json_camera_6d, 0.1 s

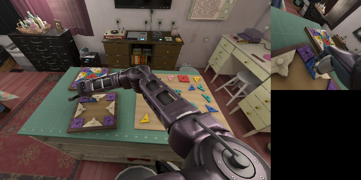R -278 50 663, 0 67 74, -42 -67 61, 0, tips 13 30 104, 13 47 106, 5 37 61, -8 34 54, -17 33 49. Base. Head -28 48. Camera 1419, 0 -67 -74
{"arm": {"position": [-0.278, 0.050, 0.663], "rotation": [-0.907, 0.311, -0.283, -0.420, -0.672, 0.610], "gripper": 0.000, "thumb": [0.013, 0.030, 0.104], "index": [0.013, 0.047, 0.106], "middle": [0.005, 0.037, 0.061], "ring": [-0.008, 0.034, 0.054], "little": [-0.017, 0.033, 0.049]}, "base": [0.000, 0.000, 0.000], "head": [-0.487, 0.836]}

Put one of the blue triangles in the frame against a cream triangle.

{"arm": {"position": [-0.279, 0.052, 0.668], "rotation": [-0.904, 0.317, -0.287, -0.428, -0.670, 0.607], "gripper": 0.000, "thumb": [0.013, 0.031, 0.104], "index": [0.013, 0.045, 0.105], "middle": [0.005, 0.037, 0.061], "ring": [-0.008, 0.034, 0.055], "little": [-0.018, 0.033, 0.049]}, "base": [0.000, 0.000, 0.000], "head": [-0.487, 0.836]}
